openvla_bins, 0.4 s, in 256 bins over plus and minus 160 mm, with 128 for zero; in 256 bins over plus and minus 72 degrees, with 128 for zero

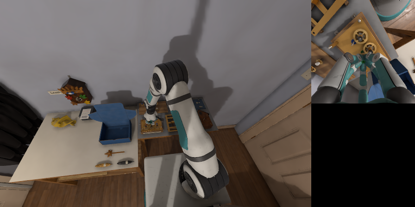R -37 152 981, 0 62 78, -100 7 -6, 7, tips 0 -11 146, 11 -4 146, 7 9 146, -7 9 146, -10 -4 146. Base. Camera 1829, 0 -62 -78

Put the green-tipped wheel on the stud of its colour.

128 133 133 128 128 128 0 128 128 128 128 128 128 128 128 128 128 128 128 128 128 128 128 128 128
